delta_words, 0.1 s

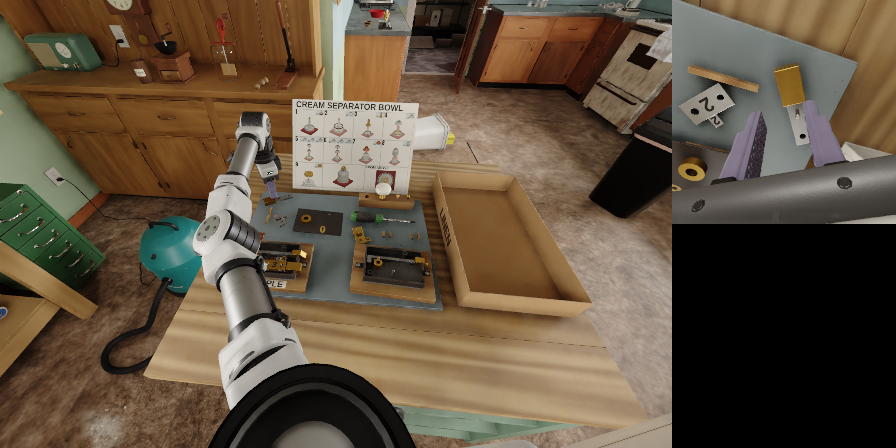R -212 539 658, 0 100 1, -44 0 90, 34. Base. Camera 607, 0 73 69, 100 0 0

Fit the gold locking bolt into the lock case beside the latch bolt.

R left 3 down 18 away 2 ccw 2 tipleft 1 B500500500
